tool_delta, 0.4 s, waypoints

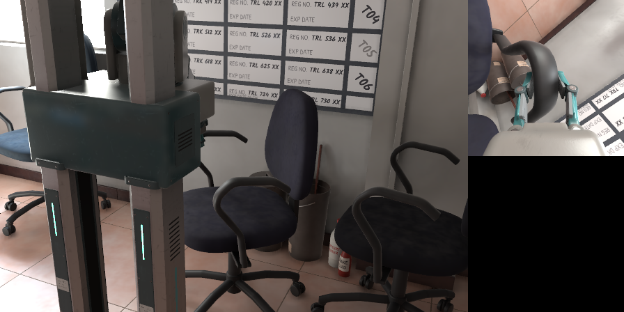R -146 631 1942, -1 78 62, -61 -50 62, 41. Base. Camera 1282, 0 34 94, 100 -1 0

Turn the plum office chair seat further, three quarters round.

R534506485495507486489 B500500500
